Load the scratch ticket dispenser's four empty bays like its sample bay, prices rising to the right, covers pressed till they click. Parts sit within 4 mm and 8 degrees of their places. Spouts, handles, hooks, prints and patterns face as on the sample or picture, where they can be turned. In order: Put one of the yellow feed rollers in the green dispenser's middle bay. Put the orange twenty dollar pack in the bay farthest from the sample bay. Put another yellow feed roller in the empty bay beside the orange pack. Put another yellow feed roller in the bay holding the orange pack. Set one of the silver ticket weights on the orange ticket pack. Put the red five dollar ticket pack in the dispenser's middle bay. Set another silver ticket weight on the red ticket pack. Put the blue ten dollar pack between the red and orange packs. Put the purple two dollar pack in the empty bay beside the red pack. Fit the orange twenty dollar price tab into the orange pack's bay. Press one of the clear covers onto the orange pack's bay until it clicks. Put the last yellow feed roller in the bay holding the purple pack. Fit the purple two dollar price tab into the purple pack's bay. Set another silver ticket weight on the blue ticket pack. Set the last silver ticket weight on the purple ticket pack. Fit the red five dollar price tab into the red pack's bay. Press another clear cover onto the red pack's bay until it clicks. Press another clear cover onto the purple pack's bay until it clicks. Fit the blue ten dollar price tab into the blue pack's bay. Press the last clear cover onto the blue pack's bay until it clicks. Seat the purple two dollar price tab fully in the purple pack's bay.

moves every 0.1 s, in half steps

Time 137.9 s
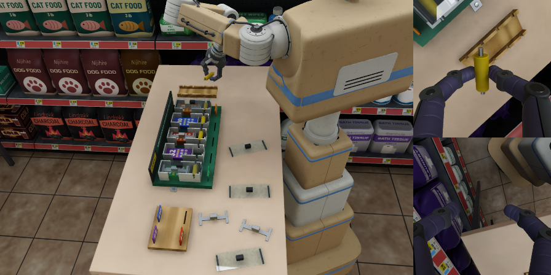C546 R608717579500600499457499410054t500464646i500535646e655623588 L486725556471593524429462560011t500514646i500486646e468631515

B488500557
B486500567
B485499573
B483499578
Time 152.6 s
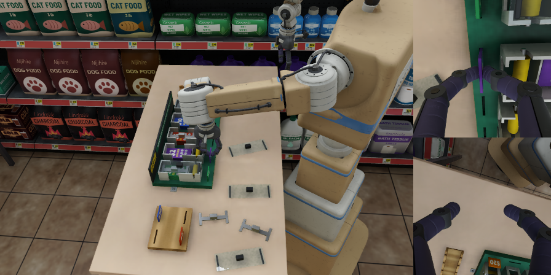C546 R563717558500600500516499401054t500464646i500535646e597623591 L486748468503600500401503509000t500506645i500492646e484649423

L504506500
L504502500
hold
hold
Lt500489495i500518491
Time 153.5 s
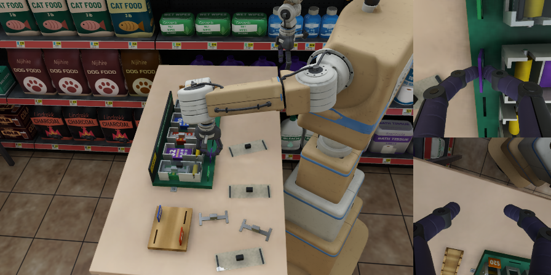C546 R563717558500600500516499401054t500464646i500535646e597623591 L486749468503600501401503510001t500508646i500490647e484647423

L511424485500496498500t500511500i500491500
L527438442496478494500i500492500
L544470399491460488500t500506501i500495501
L557494373487442485500
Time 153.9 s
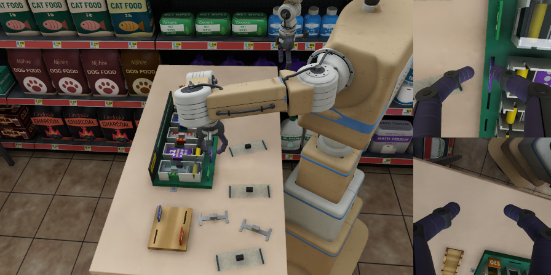C546 R563717558500600499516499401054t500464646i500535646e597623591 L491737458507600499400507496020t500518646i500482646e484642411

L560508366481432483500
L561514370477426481500e523504413
L559512372473424482500
L559512370471426484500
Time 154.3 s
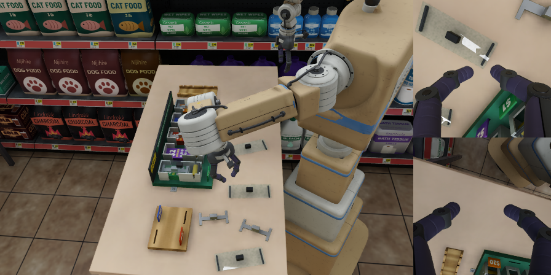C546 R563716558500600499516499401054t500464646i500535646e597623591 L503739431521597492417514446020t500518646i500482647e489643391

L561512368469428486500
L559512374471436490500
L555510383473448491500
L545508405480464495500
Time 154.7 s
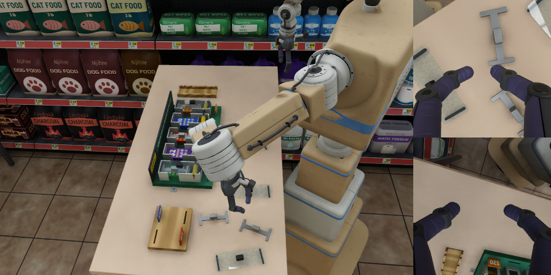C546 R563716558500600500516499401054t500464646i500535646e597623591 L515742404534593486451505413020t500518646i500482647e498643374

L531504438488480497500
L518500469494490498500
L508498492
hold
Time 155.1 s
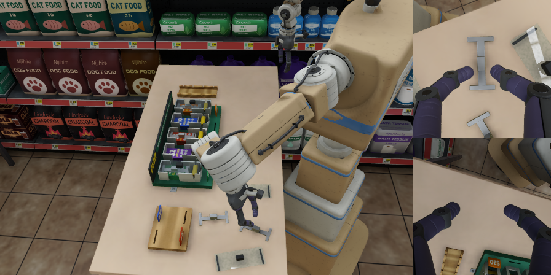C546 R563717558501600500516499401054t500464646i500535646e597623591 L519743396537591484460500408020t500518646i500482647e502643369

hold
hold
hold
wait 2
L510516499t500503500i500498500
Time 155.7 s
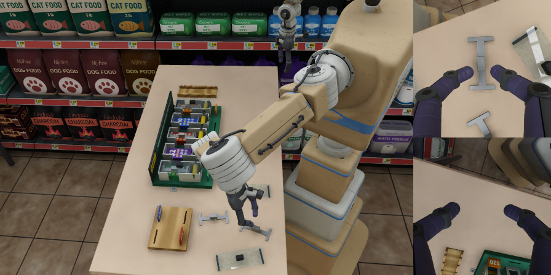C546 R563717558500600500516499401054t500464646i500535646e597623591 L519743396537591484460500408020t500518646i500482647e502643369

L518536499
L516546497
L510544499
L504540500
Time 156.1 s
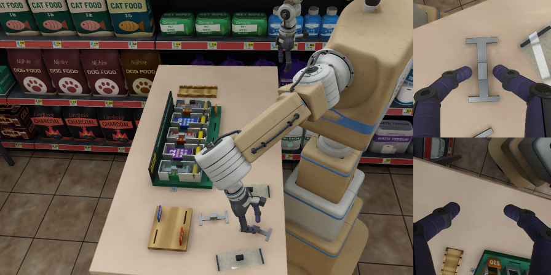C546 R563717558500600500516499401054t500464646i500535646e597623591 L522752395538591484460500408025t500521646i500480647e500647372

L502532500498500502500
L502514500
hold
hold
L502498500t500494500i500506500
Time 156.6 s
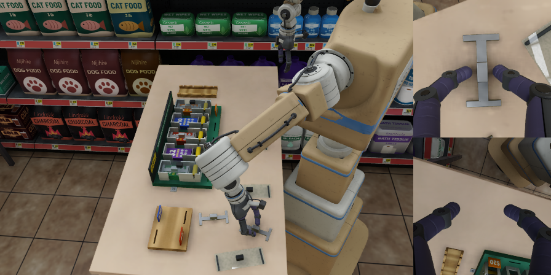C546 R563717558500600500516499401054t500464646i500535646e597623591 L522756395537591483460499408025t500521646i500480647e499649375

hold
Lt500494500i500506500
Lt500494500i500506500
Lt500494500i500506500
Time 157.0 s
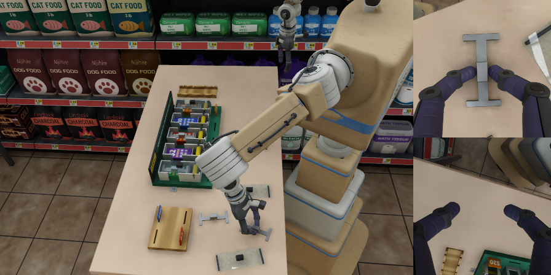C546 R563717558501600500516499401054t500464646i500535646e597623591 L521756395537591483460499408013t500515646i500485647e499649375

Lt500499500i500506500
Lt500495497i500508496
Lt500487493i500520490
Lt500479489i500529483
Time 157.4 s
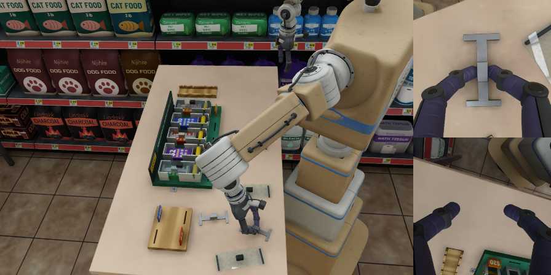C546 R563717558501600500516499401054t500464646i500535646e597623591 L521756395537591483460499408008t500513646i500488647e499649375

Lt500483492i500522488
L504492502t500490496i500513494
L504472502
L498450508502504500500i500514494
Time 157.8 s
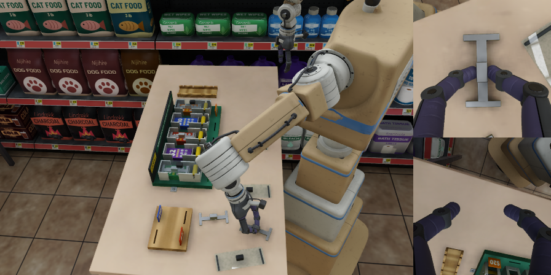C546 R563717558501600500516499401054t500464646i500535646e597623591 L522755395537591483460499408008t500513646i500488646e499648374

L482436539510518501500
L466436574516536505500t500489496i500516493e476480527
L452448603520552507500t500487494i500519491e457488557
L446464611523564509500t500485493i500522489e450494577
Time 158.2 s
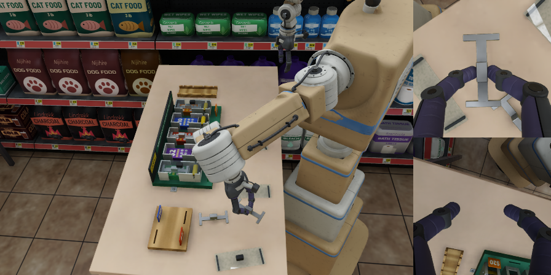C546 R563717558501600500516500401054t500464646i500535646e597623591 L515743408530594485441506420008t500512646i500488646e496644377

L445474619527576511500t500483492i500525487e451492587
L446476615525582513500t500481491i500528485e459494584
L448476613523586515500t500480490i500530483e465492586
L448476613521590517500e469486594
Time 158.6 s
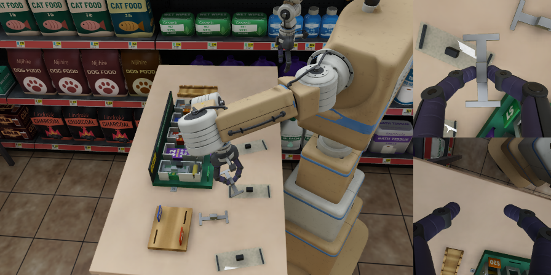C546 R563717558501600500516500401054t500464646i500535646e597623591 L502738432515598489406510468007t500512646i500488646e487643395

L450480609515592517500e475484596
L450482607511594519500
L450484609507596522500
L450488609503594522500
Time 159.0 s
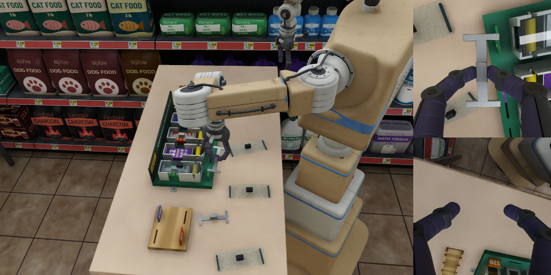C546 R563717558500600500516500401054t500464646i500535646e597623591 L492736452498600493403500526007t500512646i500488646e483640415

L450490607499592522500
L446492611495592524500
L446494613491590525500
L445494617488588527500e526488605
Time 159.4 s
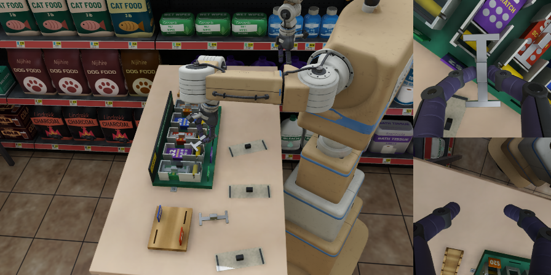C546 R563717558500600500516500401054t500464646i500535646e597623591 L479734479478597499448489584007t500512646i500488646e485639435

L444494615485578525500e536488606
Re500502502 L443494617483572525500e544498606
L444498611485560521500
L450504599487546517500
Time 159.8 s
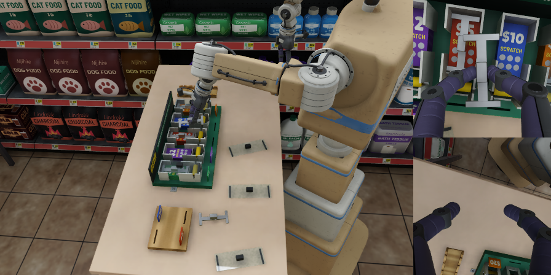C546 R563717558500600499516499401054t500464646i500535646e597623591 L467734503463593503497496600007t500512646i500488646e494638456

L462516570493528512500e550544565
L480524539e536548538
L491518513
L498506498
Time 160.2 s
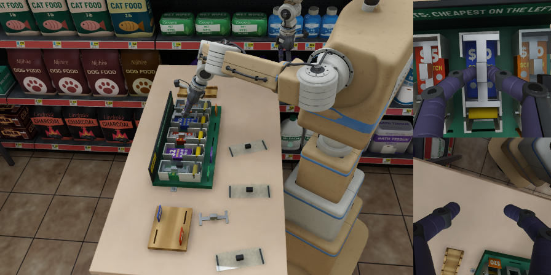C546 R563717558500600499516499401054t500464646i500535646e597623591 L461738514459591504510500599007t500512646i500488646e502645466

hold
hold
hold
hold
L502498494
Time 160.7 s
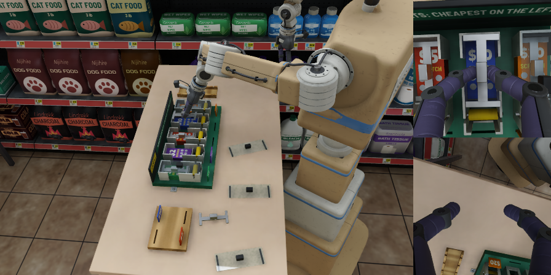C546 R563717558500600499516499401054t500464646i500535646e597623591 L461738514459591505510499600007t500512646i500488646e501645466

L502496492
hold
L502496496
hold
hold
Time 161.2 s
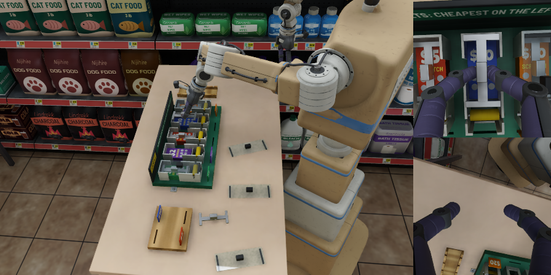C546 R563717558500600499516499401054t500464646i500535646e597623591 L461738513459591505510499600007t500512646i500488646e501645465

hold
L504500498498498502500
L504504498
L504506498
L502506498
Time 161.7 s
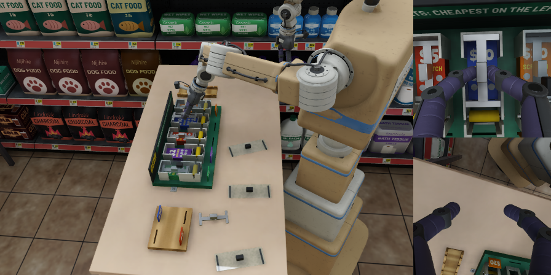C546 R563717558500600499516499401054t500464646i500535646e597623591 L461739513458591504509500600007t500512646i500488646e502646466

L502508498
L502508496
L504508496
L502508496
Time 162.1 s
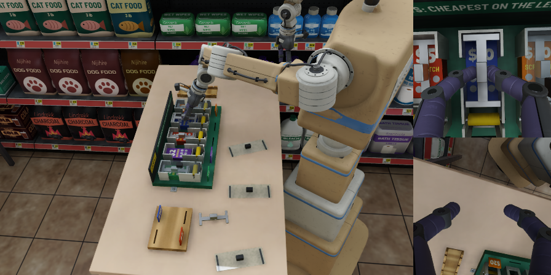C546 R563717558500600499516499401054t500464646i500535646e597623591 L461742514458591504509500600007t500512646i500488646e503648467

L502508496
L502508496
L502508496
L502508496
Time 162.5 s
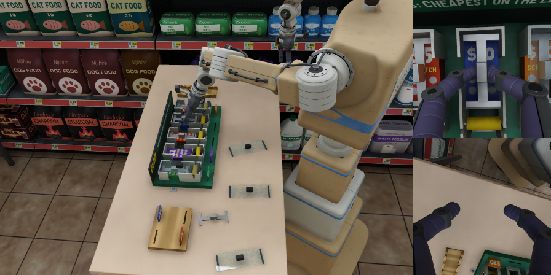C546 R563717558500600499516499401054t500464646i500535646e597623591 L461744514458591504509500600007t500512646i500488646e504650467

L504508496
L504506496
hold
hold
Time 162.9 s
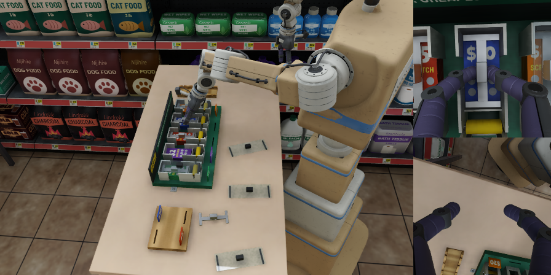C546 R563717558500600499516499401054t500464646i500535646e597623591 L461746514458591504509500600007t500512645i500488646e505652468

Lt500482491i500528484
Lt500492497i500513495
Lt500501500i500499500
Lt500503500i500497500
Lt500504500i500496500
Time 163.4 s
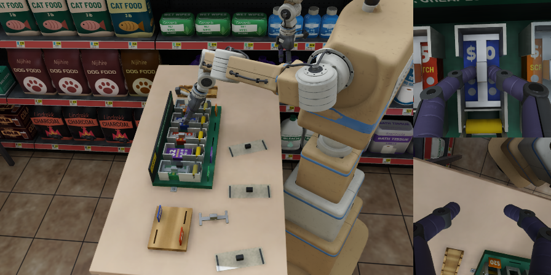C546 R563717558500600499516499401054t500464646i500535646e597623591 L461746514458591504509500600011t500514646i500486647e505652468

Lt500508500i500492500
hold
Lt500506500i500495500
L502496496
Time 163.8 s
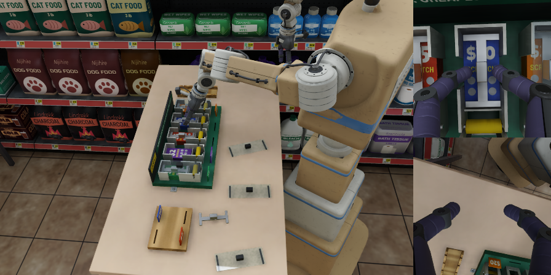C546 R563717558500600499516499401054t500464646i500535646e597623591 L461746514458591504509500600025t500521646i500480647e505652468

L502490496t500501500
L502482496t500499500e496500496
L505464484
L508446463
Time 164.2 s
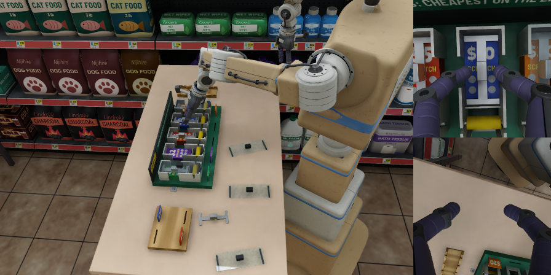C546 R563717558500600499516499401054t500464646i500535646e597623591 L461743513458591504509500600026t500522646i500479647e502650466

L516444427500498496500
L524460388500496492500
L528476366499496488500
L530484356499496484500
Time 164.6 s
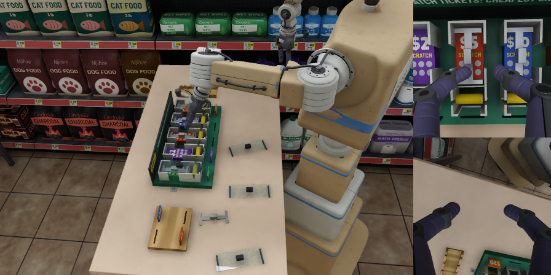C546 R563717558500600499516499401054t500464646i500535646e597623591 L465734494462592504507499600026t500521646i500479647e489640446

L530486356499494480500
L532488356499492478500
L532490356499492478500
L532492358499492478500
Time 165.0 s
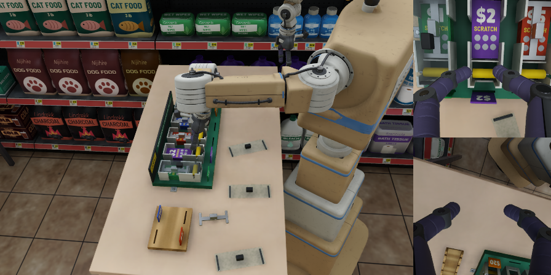C546 R563717558500600499516499401054t500464646i500535646e597623591 L472732465474597503503498600026t500521646i500479647e483637418

L530500360499492478500e517492369
L532512362497492478500e525496374
L532522362497494480500
L532526364499494480500
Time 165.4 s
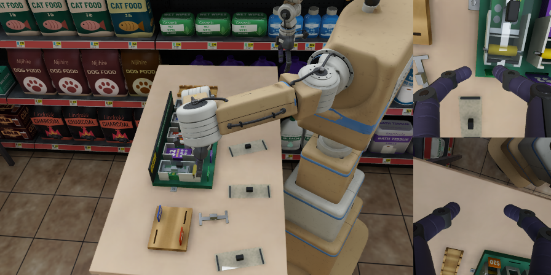C546 R563717558500600499516499401054t500464646i500535646e597624591 L478735436488599501498499600026t500521646i500479647e489637390

L529528370499494484500
L529530374497494486500
L524526396497496490500
L520518427500498494500
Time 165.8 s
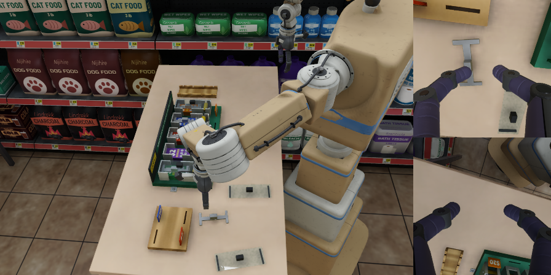C546 R563716558500600500516499401054t500464646i500535646e597624592 L483741413498600500494500600026t500521646i500479647e501639370

L512508459
hold
hold
hold
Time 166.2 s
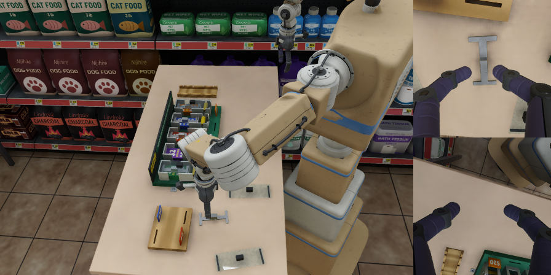C546 R563717558501600500516499401054t500464646i500535646e597624592 L484743406499600500494500600026t500521646i500479647e504639367

hold
hold
hold
L504496504
hold
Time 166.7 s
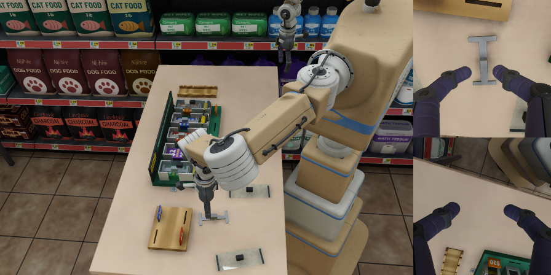C546 R563717558500600500516500401054t500464646i500535646e597624591 L485742406499600500494500600026t500521646i500479647e504639367

hold
hold
L514514501500498498500
L526534503
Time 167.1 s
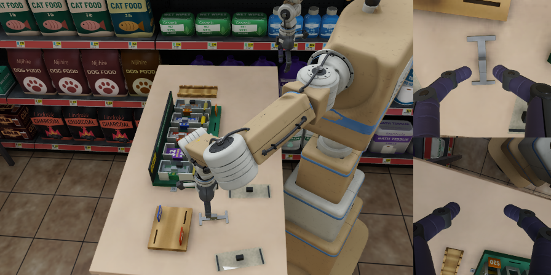C546 R563717558500600500516499401054t500464646i500535646e597624591 L485743406499600500493500600026t500521646i500479647e503640368

L526546503
L516546501500500500500
L508540500
L504532502e491520515
